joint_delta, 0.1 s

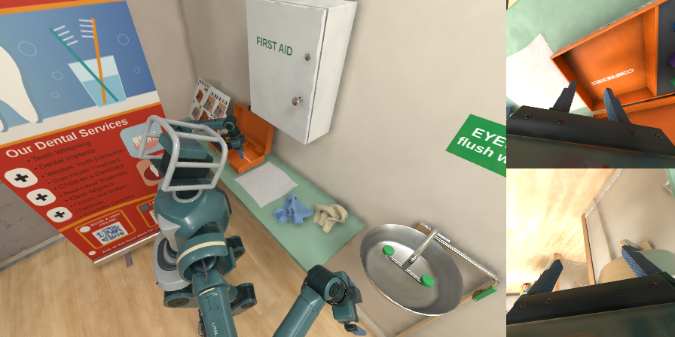R joints 100 90 -78 120 -105 86 -132, 430 -450 181, 54 -20 -82, 35 94 0, 110. L joints 83 105 -73 127 96 -85 6, 317 428 94, 22 -5 -98, 29 96 2, 51. Torso joints 267. Base. Camera 117 -575 935, 18 70 -69, 96 -28 -4

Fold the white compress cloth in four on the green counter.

L491460507498499483451502 B500500500
